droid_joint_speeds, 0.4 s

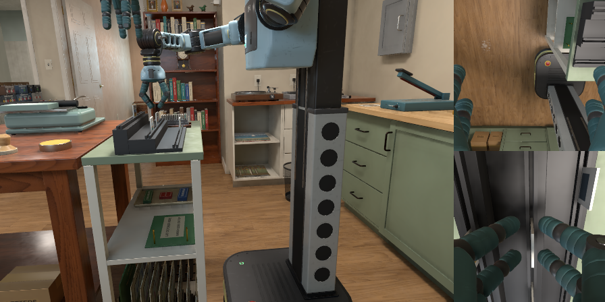R joints 83 42 -89 108 -96 89 66, 440 -134 919, -1 -1 -100, -100 0 1, 16, tips 19 -16 131, 19 16 131, -19 16 131, -19 -16 131. L joints 121 60 -100 105 -71 103 -44, 438 269 1114, 0 0 -100, 0 -100 0, 112, tips 19 66 131, 19 -66 131, -19 -66 131, -19 66 131. Torso joints 694. Base. Camera 293 964 1005, -9 -97 -24, -99 10 -2

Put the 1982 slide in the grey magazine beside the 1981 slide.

[0.04, -0.73, -0.02, -0.39, 0.01, 0.02, 0.33, 0.86, 0.000, 0.000, 0.000, 0.000, 0.000, 0.000, 0.000, 0.000, 0.000, 0.000, 0.000, 0.000, 0.00, 0.00, 0.00, 0.00, 0.00, 0.00, 0.00, 0.00, 0.000, 0.000, 0.000, 0.000, 0.000, 0.000, 0.000, 0.000, 0.000, 0.000, 0.000, 0.000, 0.000, 0.000, 0.000, 0.000]
